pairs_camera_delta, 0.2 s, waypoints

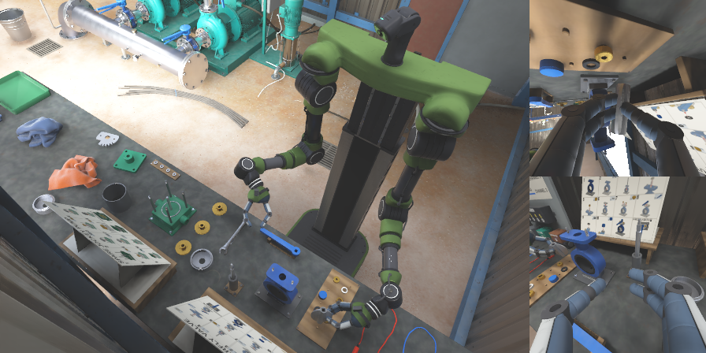R -35 189 1373, -9 97 -24, -100 -9 3, 32, tips 0 -25 145, 12 23 147, -12 23 147. L 239 513 1267, -86 22 46, -25 60 -76, 1, tips 0 12 144, 12 -6 146, -12 -7 146. Base. Camera 2207, 3 -62 -79

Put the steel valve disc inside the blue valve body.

R: position x=+0 y=+0 z=+0 rotation rx=-0.1 ry=+0.0 rz=+0.0 grip=+1 thumb thumb_x=+0 thumb_y=+0 thumb_z=+0 index index_x=+0 index_y=+0 index_z=+0 middle middle_x=+0 middle_y=+0 middle_z=+0 | L: position x=+2 y=-23 z=+11 rotation rx=-1.5 ry=-10.9 rz=-6.2 grip=-1 thumb thumb_x=+0 thumb_y=-25 thumb_z=-14 index index_x=+0 index_y=+22 index_z=-12 middle middle_x=+0 middle_y=+22 middle_z=-12
